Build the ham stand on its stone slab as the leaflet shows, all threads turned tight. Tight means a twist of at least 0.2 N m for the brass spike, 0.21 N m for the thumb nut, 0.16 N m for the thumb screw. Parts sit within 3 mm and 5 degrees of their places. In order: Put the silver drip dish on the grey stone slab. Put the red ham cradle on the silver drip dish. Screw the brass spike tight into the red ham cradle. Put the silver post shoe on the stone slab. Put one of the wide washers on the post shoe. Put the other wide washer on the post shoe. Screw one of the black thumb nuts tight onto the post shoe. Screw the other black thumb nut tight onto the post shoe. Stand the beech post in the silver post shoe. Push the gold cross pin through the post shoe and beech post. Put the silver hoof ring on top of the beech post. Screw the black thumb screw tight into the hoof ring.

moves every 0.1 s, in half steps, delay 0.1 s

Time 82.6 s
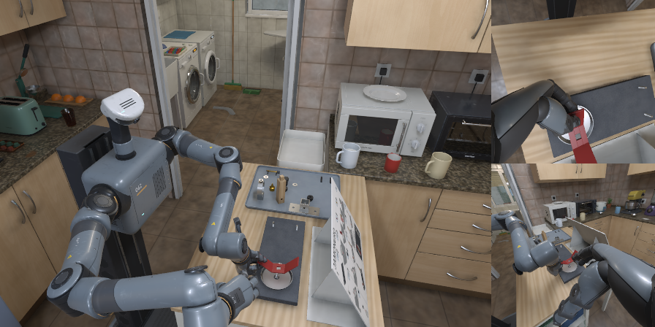C535 R484679371470577557588500547096t517487622i529606623m506607625r482607621e400668363 L511729431579551534557418490000t516461623i524447624m506448624r486457556e483671495

L498506499
L500502500
hold
hold
hold
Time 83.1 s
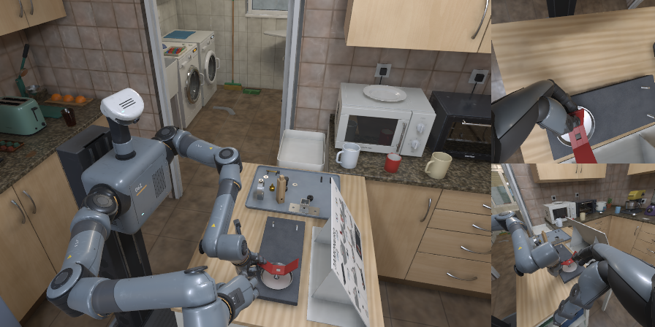C535 R484679371470577557588500547096t517487622i529606623m506607625r482607621e400668363 L511731431579551533557418490000t516461623i524447624m506448624r486457556e483672495

L497500500501500498500
hold
L500498500502500501500
L500500500505500506500
L500504500511502512500
L500506500513502516500
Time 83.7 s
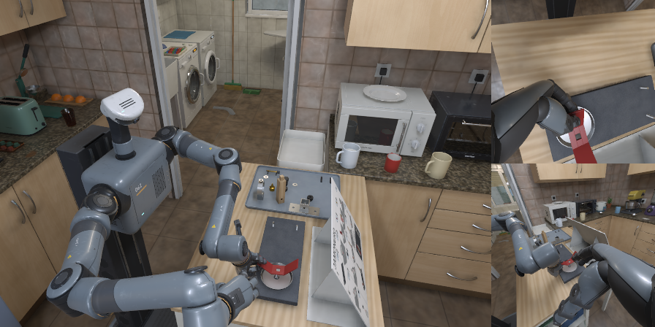C535 R484679371470577557588500547096t517487622i529606623m506607625r482607621e400668363 L511731431578552535559420488000t516461623i524447624m506448624r486457556e482673494

L499506502513502516500
L499504502509502508500
hold
hold
hold
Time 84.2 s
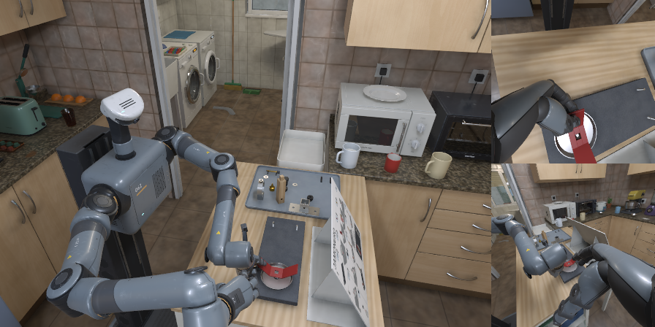C535 R484679371470577557588500547096t517487622i529606623m506607625r482607621e400668363 L510733431573557538567428480000t516461623i524447624m506447624r486457556e479675490

L500498500
hold
L500500500
L502502501
L502506501
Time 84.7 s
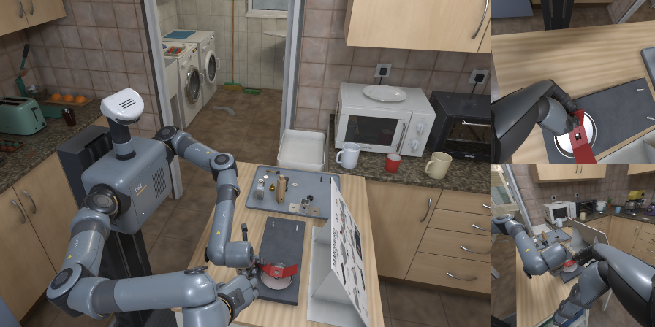C535 R484679371470577557588500547096t517487622i529606623m506607625r482607621e400668363 L511733431573557538566428480000t516461623i524447624m506448624r486457556e479675490

L500508500
L498510499
L497510500
L499510502
L500508500
